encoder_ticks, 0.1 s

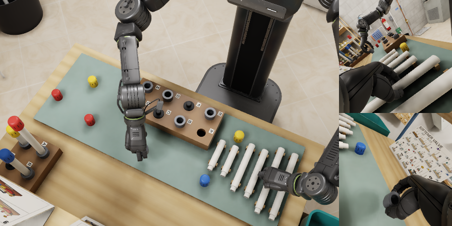R joints 65 30 -70 67 64 -51 6, 667 -141 72, 0 0 -100, 87 48 0, 31, tips 13 15 104, 20 59 105, 5 59 105, -8 34 49, -18 33 45. L joints 70 39 -86 46 129 -77 -92, 563 259 35, -11 -9 -99, 0 100 -9, 16, tips 13 -25 105, 21 -53 105, 5 -54 105, -8 -35 48, -18 -35 43. Torso joints 739. Base. Camera 996 155 1155, -40 -23 -89, -45 89 -3
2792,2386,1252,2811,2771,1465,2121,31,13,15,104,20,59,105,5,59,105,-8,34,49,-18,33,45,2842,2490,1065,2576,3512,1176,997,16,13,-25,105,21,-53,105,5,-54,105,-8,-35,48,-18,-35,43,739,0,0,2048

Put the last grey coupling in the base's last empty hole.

2787,2412,1239,2984,2688,1403,2279,16,14,33,100,19,50,103,5,49,102,-9,34,49,-18,34,43,2841,2489,1065,2575,3512,1176,997,2,14,-41,99,19,-44,103,5,-47,102,-9,-34,48,-18,-35,43,740,0,0,2048
